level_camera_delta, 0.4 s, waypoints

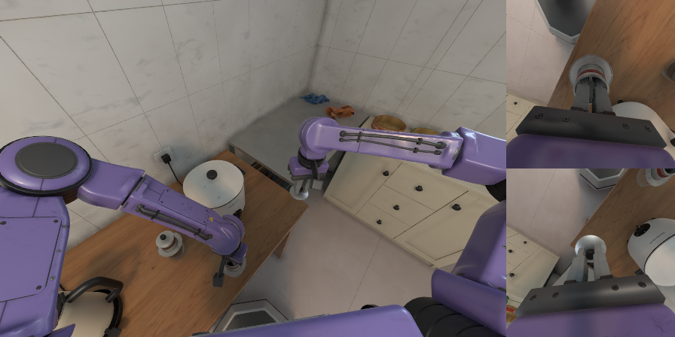R 151 459 332, 0 100 0, -99 0 -13, 16. L -68 643 174, 0 100 0, -92 0 39, 12. Base. Camera 1521, 0 74 67, 100 0 0

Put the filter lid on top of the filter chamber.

R500500500500500500493 L500500500500500500515 B500500500
